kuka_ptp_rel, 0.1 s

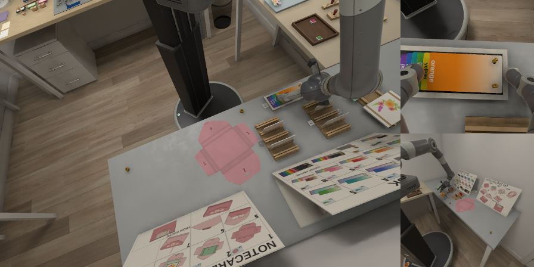R joints 4 74 -7 76 2 78 -102, 537 -6 840, -48 32 -82, 57 82 -1, 111, tips 0 -71 176, 30 109 169, 0 64 178, -30 108 169. Torso joints 925. Base. Camera 562 -574 1516, -35 26 -90, 81 57 -16

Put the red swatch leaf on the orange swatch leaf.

PTP_REL {A1 -0.28, A2 -1.94, A3 -0.18, A4 2.27, A5 0.82, A6 -2.31, A7 0.53}
GRIP(116.0)
SET_thumb({thumb_x 0.0, thumb_y 2.4, thumb_z -0.9})
SET_index({index_x 0.0, index_y 7.0, index_z -5.0})
SET_middle({middle_x 0.0, middle_y 1.1, middle_z 0.0})
SET_ring({ring_x 0.0, ring_y 7.0, ring_z -5.0})
